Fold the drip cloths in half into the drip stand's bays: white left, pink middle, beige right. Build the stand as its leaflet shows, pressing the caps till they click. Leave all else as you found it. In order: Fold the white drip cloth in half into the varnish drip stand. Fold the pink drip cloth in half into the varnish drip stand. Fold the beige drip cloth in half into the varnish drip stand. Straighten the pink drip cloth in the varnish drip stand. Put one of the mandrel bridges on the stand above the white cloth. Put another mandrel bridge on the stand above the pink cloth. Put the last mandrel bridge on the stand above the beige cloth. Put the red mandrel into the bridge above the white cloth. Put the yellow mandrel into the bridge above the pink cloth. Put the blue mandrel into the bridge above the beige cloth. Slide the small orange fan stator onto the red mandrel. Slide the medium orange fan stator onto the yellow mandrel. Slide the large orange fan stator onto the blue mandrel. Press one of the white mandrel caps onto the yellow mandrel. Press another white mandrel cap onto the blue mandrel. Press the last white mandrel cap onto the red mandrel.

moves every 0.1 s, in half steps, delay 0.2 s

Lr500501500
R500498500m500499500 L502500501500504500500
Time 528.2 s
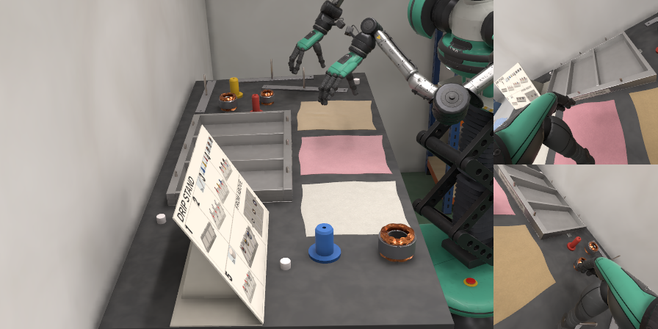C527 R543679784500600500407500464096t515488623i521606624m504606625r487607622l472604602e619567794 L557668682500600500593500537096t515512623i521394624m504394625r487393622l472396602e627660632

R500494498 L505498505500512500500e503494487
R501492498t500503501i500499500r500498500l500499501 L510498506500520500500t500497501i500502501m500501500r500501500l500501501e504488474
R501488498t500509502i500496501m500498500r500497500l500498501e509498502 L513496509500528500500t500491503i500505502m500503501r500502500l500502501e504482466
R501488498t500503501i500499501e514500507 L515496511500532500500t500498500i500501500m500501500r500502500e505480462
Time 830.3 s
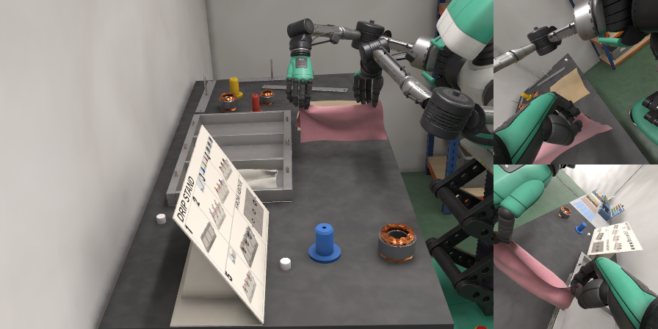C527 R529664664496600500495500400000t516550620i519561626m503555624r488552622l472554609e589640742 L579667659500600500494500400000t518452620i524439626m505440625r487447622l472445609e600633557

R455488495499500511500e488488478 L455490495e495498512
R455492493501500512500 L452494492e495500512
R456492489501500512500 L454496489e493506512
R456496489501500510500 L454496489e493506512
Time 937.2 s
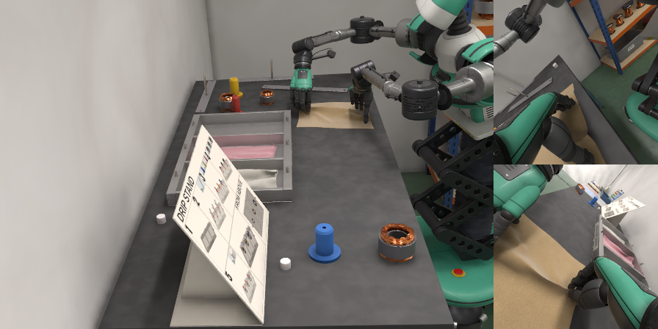C527 R537702742500600499487499401000t515540624i521551626m503549625r487547622l472548609e598657824 L587706732500600502486502401096t516508624i521395624m504395626r488394622l472398603e604653627

Lt501496501i500502501m500507500r500503500l500501501
L502506500t501499500i500501500m500505500r500501500l500499500
L502502500t501497501i500502501m500507500r500502500l499500500
L501496498
L500492498t500496502i500501500m500505500r500502500l500502501
L500488500t499497501i500503500m501500500r500505500l500502501
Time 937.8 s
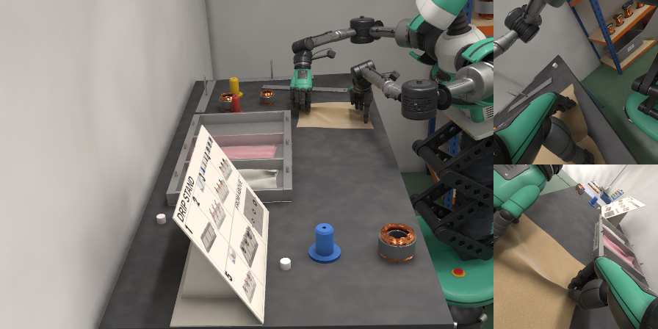C527 R537702742500600499487499401000t515540624i521551626m503549625r487547622l472548609e598657824 L587706732500600501486501401094t516507624i521398625m504398625r488396622l472399604e603652627

L500488502498500500500t499489501i500504501m500501500r500506500l500503501
L500490506t500477501i500509502m500504500
L496494509t500501499i500504500l500503501
L497496511t500505499i500501499m500505500r500504500
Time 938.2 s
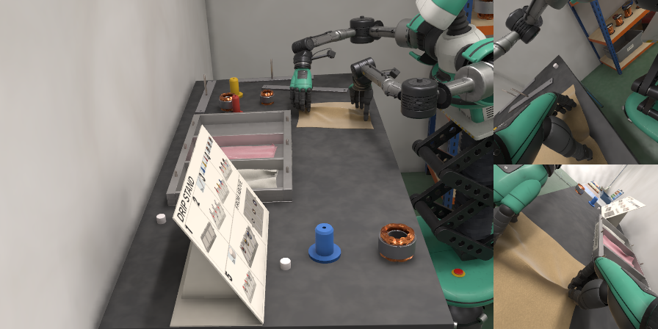C527 R537702742500600499487499401000t515540624i521551626m503549625r487547622l472548609e598657824 L587703732500600500486500401076t515494626i521403627m504402626r488403622l473405607e603651628

L497496511t500506499i500500499m500505500r500504500l499501501
L497496511t500500499i500502499m500505500r500504500l499500500
L497498511i500505500m500505500r500504500l500502501
L498502509t500498500m500505500r500504500l500503501
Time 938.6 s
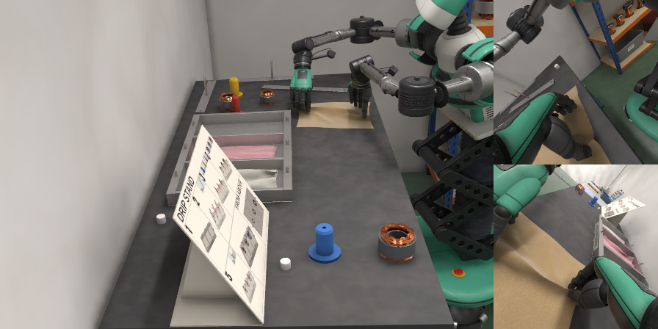C527 R537702742500600499487499401000t515540624i521551626m503549625r487547622l472548609e598657824 L586703734500600500486500401074t515497625i521407626m504409625r488407622l472409609e602651630

L499508504t500496500i500504500m500504500r500504500
L500510502i500503500r500504500
L500510500t500497500i500503500r500504500
L500510500t500496500m500502500r500506500l500504500
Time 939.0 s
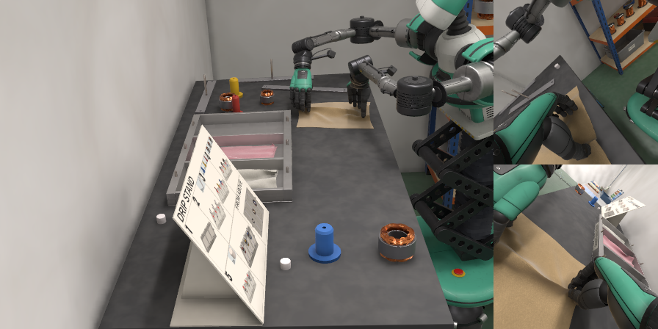C527 R537702742500600499487499401000t515540624i521551626m503549625r487547622l472548609e598657824 L585704736500600500486500401066t515494625i521412626m504414625r488412622l472412609e601652631

L500508500t500487499i500506500m500505499r500505500l500505500
Lt500499500i500499500m500501500r499500500l500500499
Li500500499m500498500r499497500l500496500
Lr500497500
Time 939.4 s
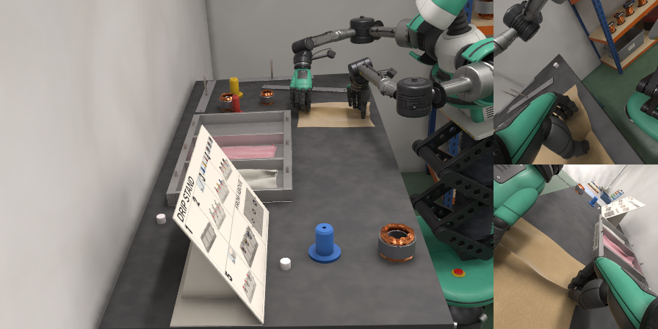C527 R537702742500600499487499401000t515540624i521551626m503549625r487547622l472548609e598657824 L585705736500600500486500401054t515486624i521416626m504417625r488417622l472416609e601652631

Lt500503500m500499500
hold
Li500500501
L500500500
L500504500
L500508500
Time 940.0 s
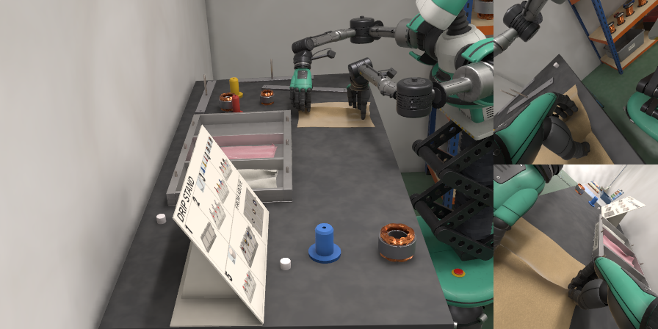C527 R537702742500600499487499401000t515540624i521551626m503549625r487547622l472548609e598657824 L585705736500600500486500401062t515492625i521414625m504415625r488414622l472412610e601652631

L502510500
hold
hold
Lm500499500
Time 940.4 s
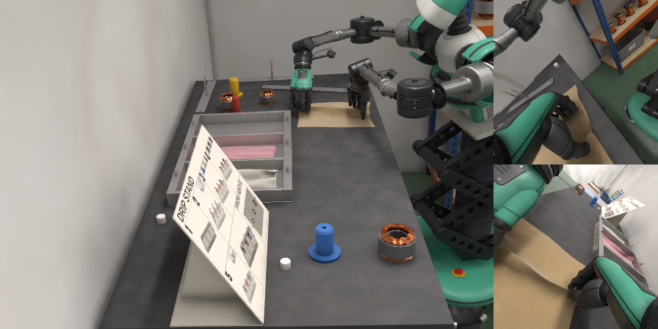C527 R537702742500600499487499401000t515540624i521551626m503549625r487547622l472548609e598657824 L585706736500600501486501401062t515492625i521415626m504415625r488414622l472412610e601653631

Li500500499
L500508500
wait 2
Lt500499500
Li500500501
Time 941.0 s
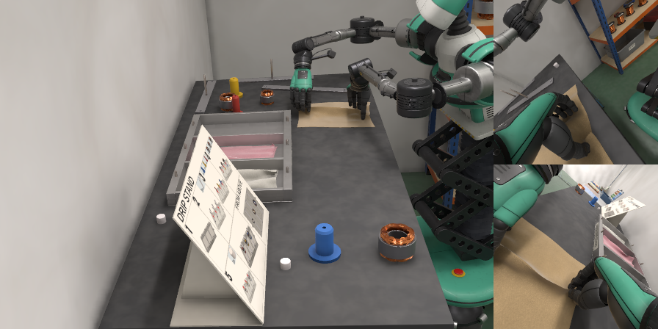C527 R537702742500600499487499401000t515540624i521551626m503549625r487547622l472548609e598657824 L585706736500600500486500401062t515492624i521415625m504415625r488414622l472412610e601653631

hold
Lm500498501
Lt500499500
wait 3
L502508500500500498500
Lt500498500
L500508500500500500500
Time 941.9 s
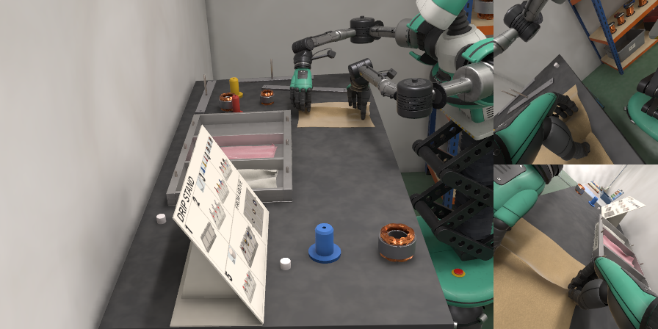C527 R537702742500600499487499401000t515540624i521551626m503549625r487547622l472548609e598657824 L585706736500600501486501401062t515492624i521415626m504415625r488414622l472412610e601653631

hold
hold
Lm499498501
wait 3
Lt501500500i500498500m500496500r500498500l500499500
L500508498t501500500
L499506496t500502500i501496500m500494500r500498500l500498499
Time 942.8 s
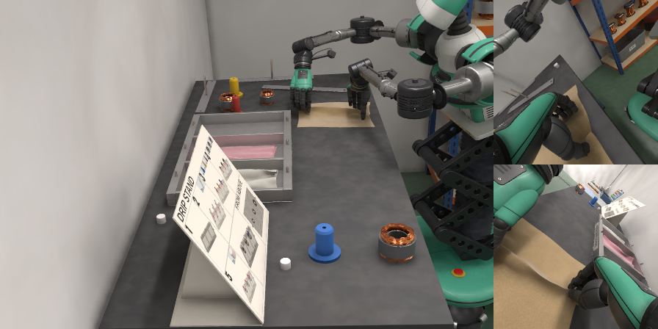C527 R537702742500600499487499401000t515540624i521551626m503549625r487547622l472548609e598657824 L585706736500600501486501401062t515492624i521415626m504415626r488414622l472412610e601653631

Lt500503500
L501506496t500506500i500495499m500494500r500498500l500496499
Lr500498500
L501506496t500509500i500495499m500495500r500497500l499495498
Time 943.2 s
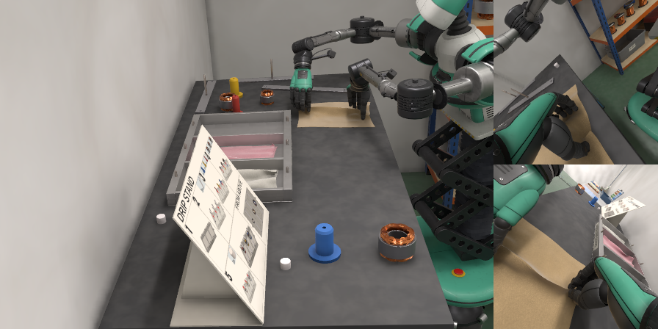C527 R537702742500600499487499401000t515540624i521551626m503549625r487547622l472548609e598657824 L585706735500600501486501401065t515491624i521411625m504410625r488412622l473412610e602653630

L499506494t500510500i500499500
L498506492t501512500i500499501m500497500r500497500l500496499
Lt501512499i500500501
L499506494t501513499i500499501m500497500r500497500l499495498
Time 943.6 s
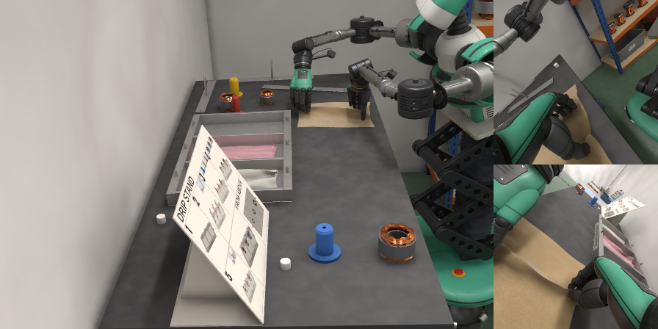C527 R537702742500600499487499401000t515540624i521551626m503549625r487547622l472548609e598657824 L585706735500600501486501401073t515494625i521407625m504406625r488408622l473410609e602653630

L498506492t501512498i500499500m500498500
Lt501510499i500498500m500497500r500498500l500498499
L499504494
L499504494i500498500m499498501r500497500l500498499
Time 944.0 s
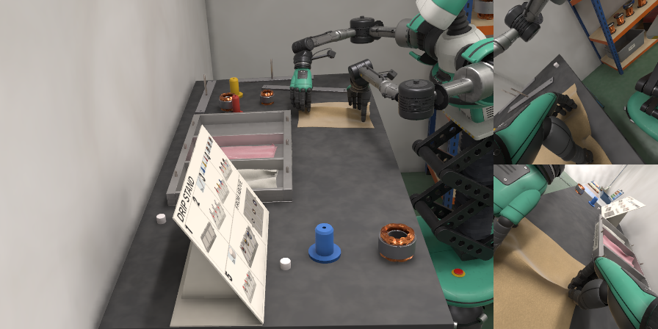C527 R537702742500600499487499401000t515540624i521551626m503549625r487547622l472548609e598657824 L585706734500600501486501401089t515507623i521405625m504402625r488406622l472405607e602654629

L499506496t499500500i499500500m500500501r500499500l500499500
L499506496t500501500l500501500
L499506494t499496500i500499500m500501500r500498500l500499499
Lt500494501i500502500r500503500l500502501
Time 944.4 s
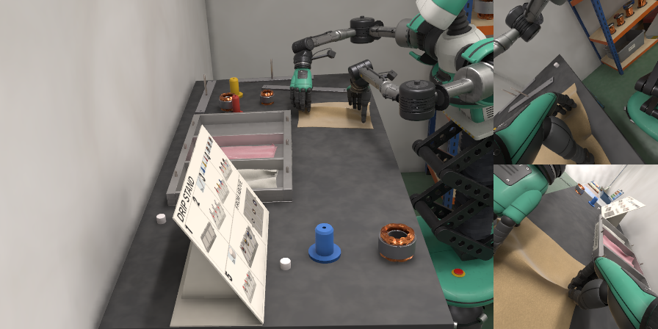C527 R537702742500600499487499401000t515540624i521551626m503549625r487547622l472548609e598657824 L585706733500600502486502401091t515508624i521403625m504401625r488404622l472404606e602654629

Lt500490502i500505501m500503500r500504500
Lt500486502i500507501m500505500l500503502
L500506498t500489502i500504501r500502500
Lt500492501
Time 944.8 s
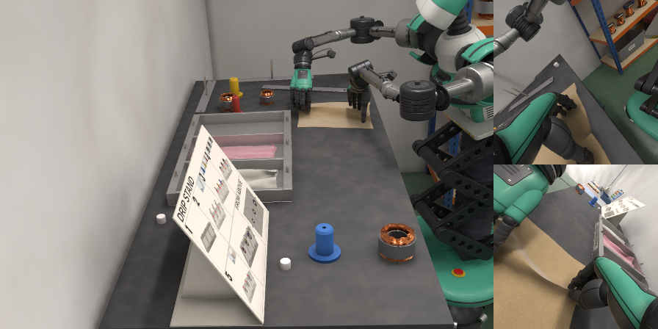C527 R537702742500600499487499401000t515540624i521551626m503549625r487547622l472548609e598657824 L585706733500600501486501401087t515504625i521405626m504400625r488407622l472405607e603654628

Lt500495500i500502500r500501500
Lt500497500i500501500m500501500
Lt500498500r500501500l500499500
Lr500502500l500501500
Li500501500r500501500l500501500
L500506498t500500501i500499500m500499501r500497500l500497499
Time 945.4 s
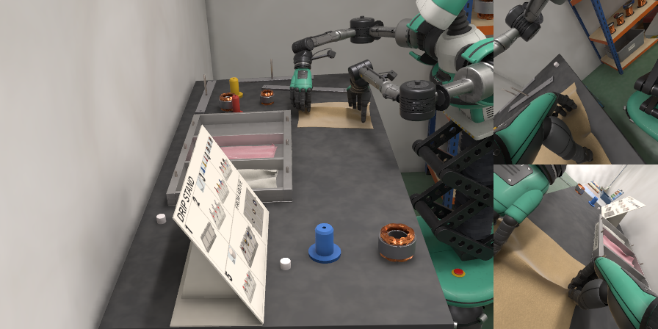C527 R537702742500600499487499401000t515540624i521551626m503549625r487547622l472548609e598657824 L585706733500600501486501401083t515503625i521406626m504403625r488409622l472407608e603654628

L501506496t500503500i500495500m500497501r500491500l500494498
Lt500504499i500494499m500496500r500491500l500493497
L499508496t500507499i500493500m500495500r500493500l500494497
L499508494t500507499m500494500
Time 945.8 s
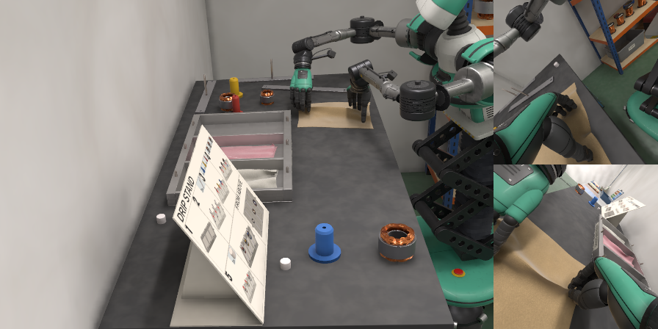C527 R537702742500600499487499401000t515540624i521551626m503549625r487547622l472548609e598657824 L585706733500600501486501401084t515502625i521404626m504403625r488405622l472405607e603654628

Lt500509498m500493500r500497500l500497498
L500508494t500508497m500492499
Lt500508497
L500506498m500493500
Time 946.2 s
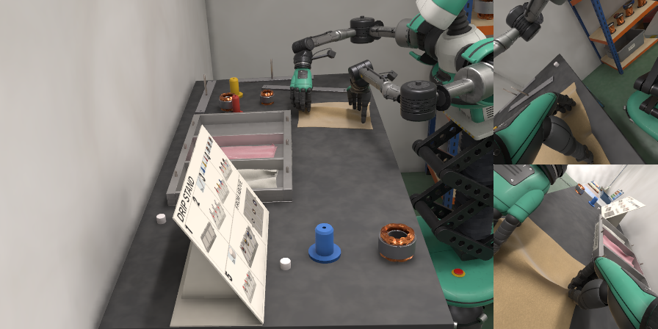C527 R537702742500600499487499401000t515540624i521551626m503549625r487547622l472548609e598657824 L585706732500600502486501401093t515507625i521397625m504400625r488397622l473401605e603654627

hold
Lt501503499m499494500
Lt500498501m499494500
Lt500496502
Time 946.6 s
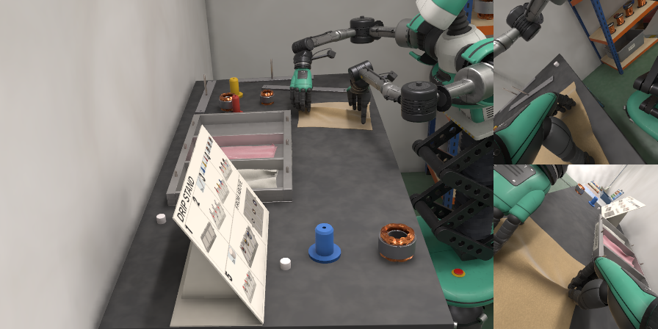C527 R537702742500600499487499401000t515540624i521551626m503549625r487547622l472548609e598657824 L585706731500600502486502401096t515513622i521397625m505398625r487397622l473401605e603654627

hold
Lt500496502
Lt500496501
Lt500494502i500505501m500499500r500504500l499500500
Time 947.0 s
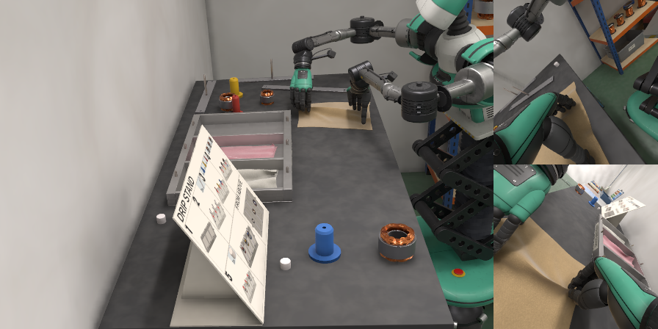C527 R537702742500600499487499401000t515540624i521551626m503549625r487547622l472548609e598657824 L585706731500600502486502401096t515512623i521397625m504396625r488397622l473401605e603654627

L500502502t500486503i500511501m500505500r500509500l499503502
L500498502t500487503i500509501
L500492502t500491502
L500488500t500497501m500503500r500503500l500502501
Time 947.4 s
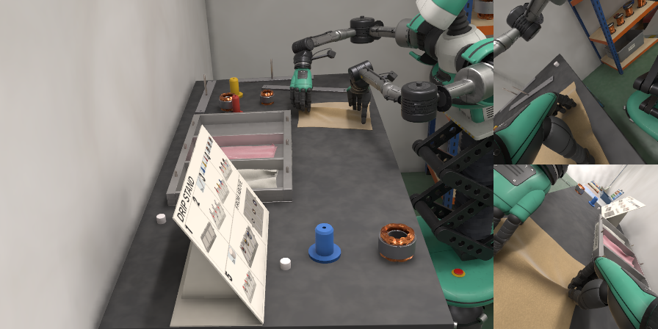C527 R537702742500600499487499401000t515540624i521551626m503549625r487547622l472548609e598657824 L585706731500600502486502401095t515510624i521402626m504397625r488401622l473404606e603654627

L502486500t500506499i500491500m500498500r500492500l500494497
L502484500t500508498i500490499m500496500r500491500l500493496
L500484500r500492499l500494497
L499486502t500497500i500502500m500505500r500503499l500501501
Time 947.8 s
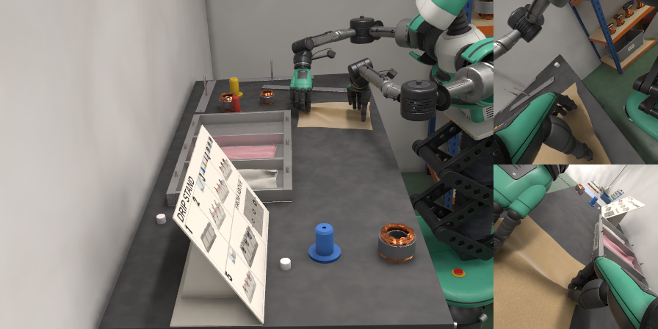C527 R537702742500600499487499401000t515540624i521551626m503549625r487547622l472548609e598657824 L585703731500600501486501401089t515505625i521401626m504400625r488401622l472403606e603653627

L499488504t500495500i500501499m500505500r500504500
L500490508t500495500i500505499m500509500r500505500l500503502
L499492511498500500500t500496500i500504499m500505500r500505500l500502501
L497494513t500492500i500504498m500505500r500510500l500506503
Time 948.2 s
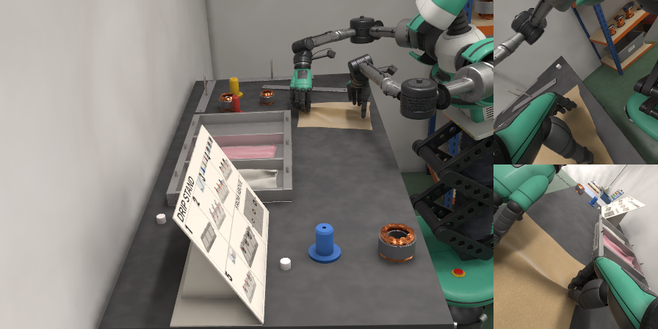C527 R537702742500600499487499401000t515540624i521551626m503549625r487547622l472548609e598657824 L585700732500600501486501401085t515503625i521404627m504403625r488401622l472402606e603652628

L498496515t500495500i500506499m500505500r500505500
L499496513t500496500i500507500m500505500r500505500
L500496508500500500500t500496500i500504500m500505500r500505500l500505501
L500498506t500496500i500503500m500505500r500505500
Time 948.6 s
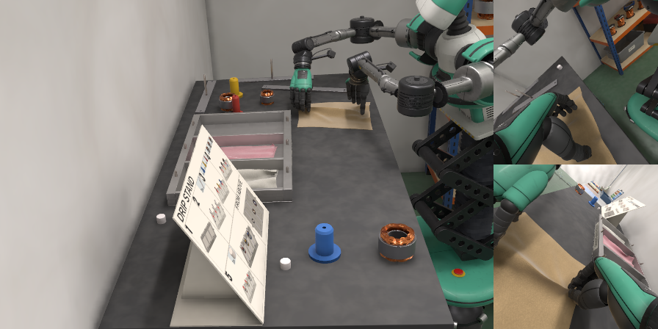C527 R537702742500600499487499401000t515540624i521551626m503549625r487547622l472548609e598657824 L584699735500600500486500401071t515497625i521411625m504410625r488410622l472408608e601651631

Lt500496500
L500500500m500501500l500501500
Lt500488500i500506500m500503500
Lt500498500i500501500m500501500
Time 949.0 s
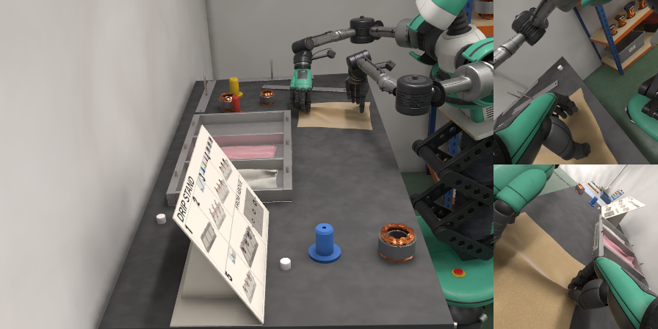C527 R537702742500600499487499401000t515540624i521551626m503549625r487547622l472548609e598657824 L584699736500600500486500401062t515492625i520415626m504415625r488415622l472413609e601651632

Lt500501500i501499500m499500500
Lm500499500
Lt500503500i500498500m500499500l500499500
L500502502m500499500
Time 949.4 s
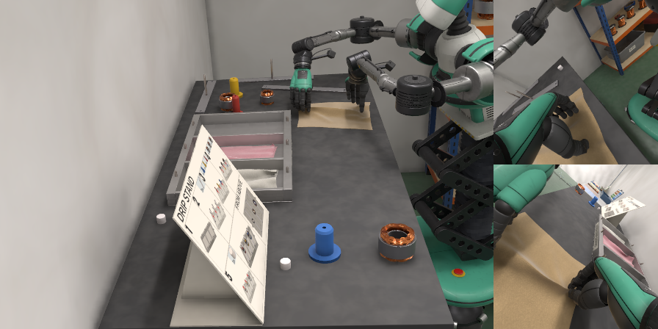C527 R537702742500600499487499401000t515540624i521551626m503549625r487547622l472548609e598657824 L584699736500600500486500401058t515489625i521417626m504416625r488415622l473413609e601651632

L500506502t500502500i500498500m500498500r500499500l500499500
L502510501502500500500l500499500
L502512501
L500512500
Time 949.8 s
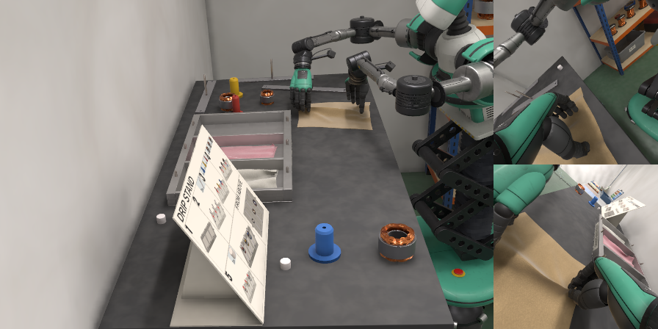C527 R537702742500600499487499401000t515540624i521551626m503549625r487547622l472548609e598657824 L584700736500600500486500401062t515491625i521415626m504415625r488414622l472412609e601651632

L500514500
L500514500e500498500
L500510500
L500506500
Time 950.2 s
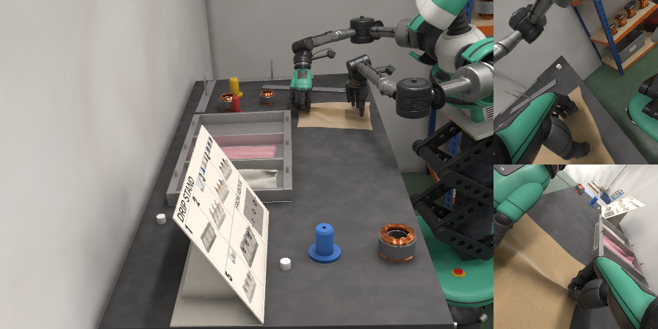C527 R537702742500600499487499401000t515540624i521551626m503549625r487547622l472548609e598657824 L584703736500600501486501401063t515492625i521414626m504414625r488414622l472411609e601653632

L502506500
hold
hold
hold
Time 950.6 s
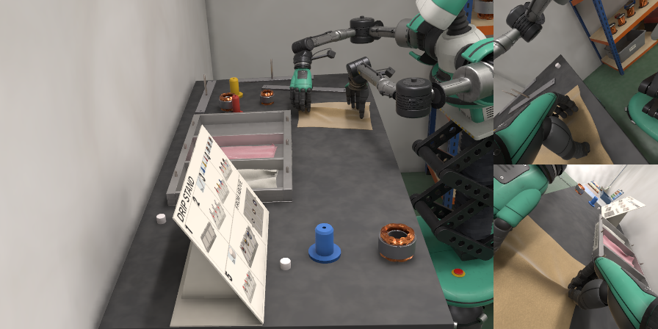C527 R537702742500600499487499401000t515540624i521551626m503549625r487547622l472548609e598657824 L584705736500600501486501401063t515492625i521414626m504414625r488414622l472411609e601653632

L500500500
L500504500
L500508500
L500510500
L500508500
L500510500
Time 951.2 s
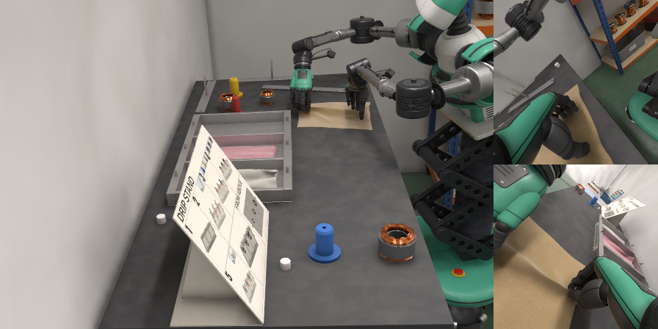C527 R537702742500600499487499401000t515540624i521551626m503549625r487547622l472548609e598657824 L584706736500600501486501401063t515492625i521414626m504414625r488414622l472411609e601653632

L500510500502500500500
L500508500
hold
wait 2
Lt500499500
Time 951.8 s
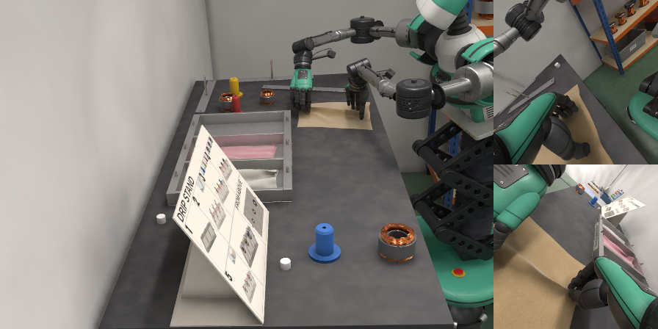C527 R537702742500600499487499401000t515540624i521551626m503549625r487547622l472548609e598657824 L584706737500600501486501401063t515493624i521415626m504415625r488414622l472411609e601654632

Lm500499500
L500506498
Li499499499
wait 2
L500508500500500500500
Li501500501
hold
L500506500500500498500
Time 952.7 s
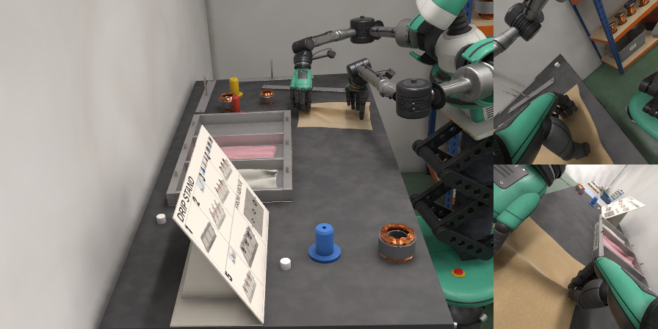C527 R537702742500600499487499401000t515540624i521551626m503549625r487547622l472548609e598657824 L584706737500600501486501401064t515493624i521414625m504414625r488414622l472411609e601653632

L502508500
hold
hold
hold
hold
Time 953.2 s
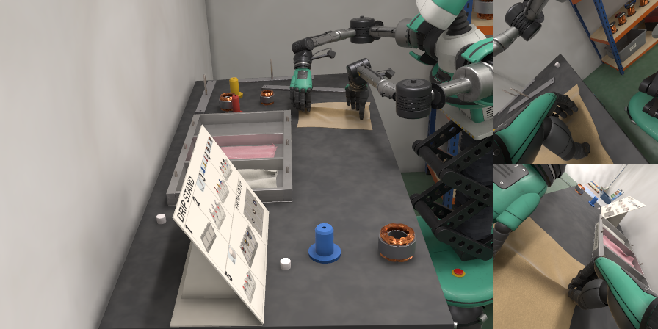C527 R537702742500600499487499401000t515540624i521551626m503549625r487547622l472548609e598657824 L584706737500600501486501401063t515493624i521414625m504415625r488414622l472411609e601654632

Li501501500
Lm499499501
Lt499498500
hold
Lt500498500
hold
L500508498
L500508498500500500500m500498501
Lm500498500
Li499500500
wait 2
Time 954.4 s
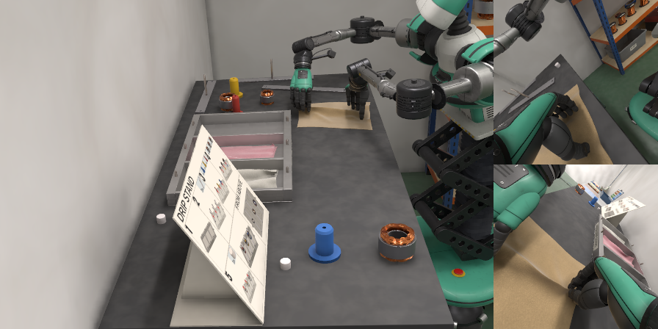C527 R537702742500600499487499401000t515540624i521551626m503549625r487547622l472548609e598657824 L584706736500600501486501401063t515492624i521414625m504414625r488414622l472411609e601654632

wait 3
Lt501496500i500502500m501500500r500504500l500505500
Lt501489500i500505500m500503500r500505500l500506500
Lt502478498i499511500m500506500
Lt502466494i499518499m500509499r500503500
Lt503463491i499520497m500511498r500503500l500502500
Lt502478494i500520497m500511499r500508500l500507500
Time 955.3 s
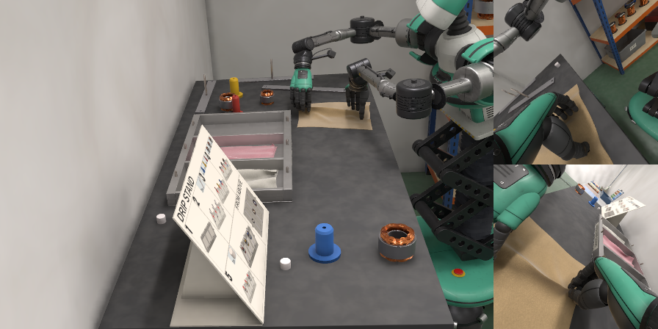C527 R537702742500600499487499401000t515540624i521551626m503549625r487547622l472548609e598657824 L584706736500600501486501401058t515489624i521416626m504416625r488418622l472417609e601654632

Lt501494498i500514497m500506499
Lt499512505i500503500m500500501r500502500l500502500
Lt498524506i500495501m500496501
Lt498525506i500493502m500495502r500497500l500498500
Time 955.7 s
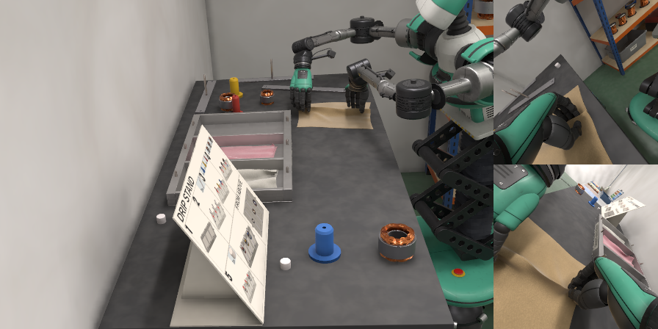C527 R537702742500600499487499401000t515540624i521551626m503549625r487547622l472548609e598657824 L584706737500600502486502401009t518455617i521432624m504429623r488426622l472424609e601654632

L500506498500500500500t499515503i500495502m500498502r500501500l500501500
L500508500t499509501i500495501m500499501r500501500l500501500
Lt499509502i501494501
Lt499510502i501493501
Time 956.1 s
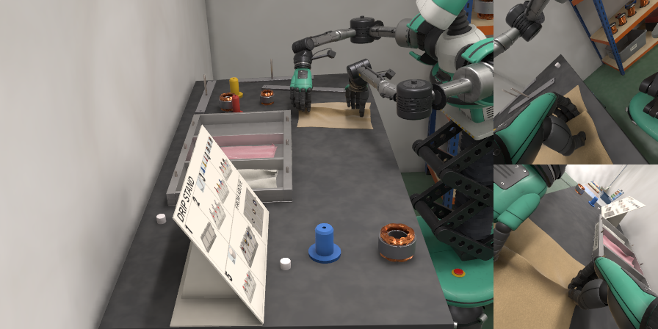C527 R537702742500600499487499401000t515540624i521551626m503549625r487547622l472548609e598657824 L584706736500600502486502401032t516474623i521429625m504426625r488425622l472423609e601654631

Lt499511502m500498501
Lt499512501i500494500m500499500
Lt499512501i500495501
Lt499513501
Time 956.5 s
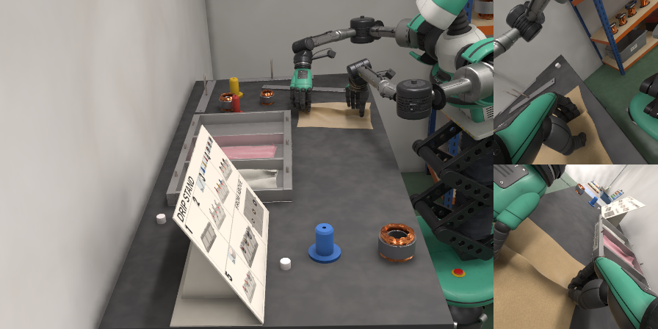C527 R537702742500600499487499401000t515540624i521551626m503549625r487547622l472548609e598657824 L584706737500600502486502401035t516476624i521426625m504426626r488425622l472423609e601654632

Lt499514501
L499510496t500503501i500501500r500504500l500504500
Lt500494499i500505499m500502499r500506500l500506500
L499508496t501483497i499511498m500505499
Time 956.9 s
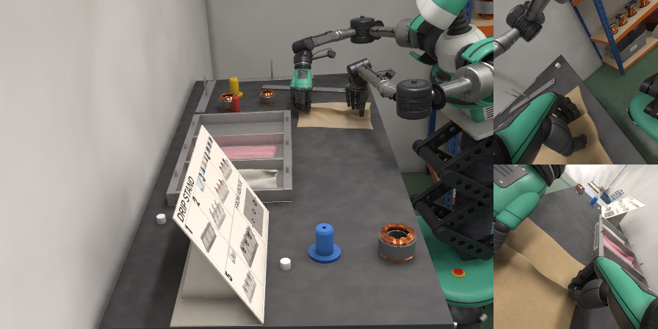C527 R537702742500600499487499401000t515540624i521551626m503549625r487547622l472548609e598657824 L584706737500600502486502401040t515479624i521424626m504425625r488425622l472423609e601654632

Lt502471491i499517496m500508498
Lt503468488i499520495m500509498r500502500l500502500
L499508496500500500500t502480492i500519495m500508498r500504500l500504500
Lt501491497i500512497m500507499r500506500l500505500
